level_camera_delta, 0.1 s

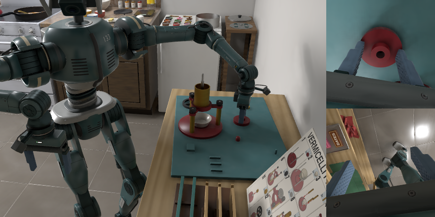R -333 594 690, -1 100 -1, -99 -1 13, 96. L 337 720 1156, 0 100 0, -35 0 -94, 54. Base. Camera 1608, -1 50 86, 100 1 0

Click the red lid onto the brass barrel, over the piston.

R500500500 L500500500500500500460 B500500500
